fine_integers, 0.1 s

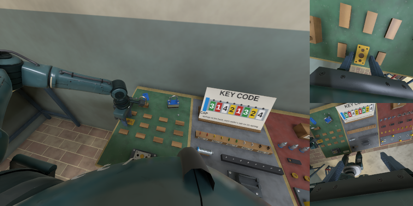R 336 -245 1371, 0 0 -100, 0 -100 0, 110. L 421 243 878, 1 0 -100, -100 0 -1, 46. Base. Head 14 48. Camera 106 19 1406, 65 16 -74, 24 -97 0
33637,-24507,137123,-31410,12,-14,11000,42145,24337,87812,-22144,22210,-141,4635,0,0,0,2459,8370

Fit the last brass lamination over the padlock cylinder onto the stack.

33633,-24511,137120,-31411,12,-14,11000,42094,24322,87199,-22146,22199,-146,4635,-8,-4,0,2447,8359
